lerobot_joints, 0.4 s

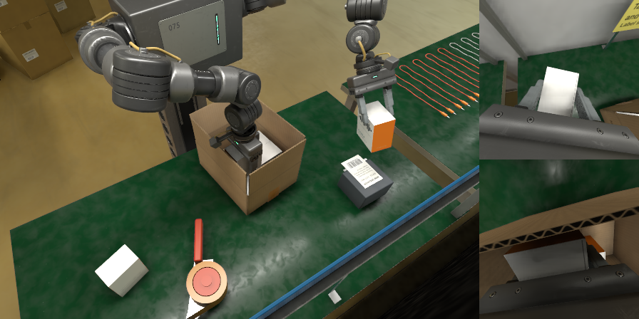R joints 109 5 -116 109 -61 10 -80, 456 -52 145, 1 1 -100, -100 -3 -1, 74. L joints 116 45 -110 112 -58 -17 -54, 632 275 291, 64 -12 -76, -39 -90 -20, 59. Torso joints 716. Base. Camera 905 -374 875, -50 34 -79, 58 82 -2
{"right_j1.pos": 109.2, "right_j2.pos": 5.2, "right_j3.pos": -116.1, "right_j4.pos": 109.0, "right_j5.pos": -60.9, "right_j6.pos": 10.2, "right_j7.pos": -79.8, "right_grip.pos": 67, "left_j1.pos": 116.2, "left_j2.pos": 45.4, "left_j3.pos": -110.3, "left_j4.pos": 111.9, "left_j5.pos": -58.5, "left_j6.pos": -17.3, "left_j7.pos": -53.5, "left_grip.pos": 54, "t1.pos": 716.4, "forward.pos": 0.0, "left.pos": 0.0, "turn_left.pos": 0.0}

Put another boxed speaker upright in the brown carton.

{"right_j1.pos": 114.0, "right_j2.pos": 6.5, "right_j3.pos": -113.1, "right_j4.pos": 110.0, "right_j5.pos": -62.8, "right_j6.pos": 15.3, "right_j7.pos": -79.4, "right_grip.pos": 67, "left_j1.pos": 118.2, "left_j2.pos": 48.2, "left_j3.pos": -106.4, "left_j4.pos": 121.7, "left_j5.pos": -56.8, "left_j6.pos": -19.3, "left_j7.pos": -50.1, "left_grip.pos": 52, "t1.pos": 716.5, "forward.pos": 0.0, "left.pos": 0.0, "turn_left.pos": 0.0}
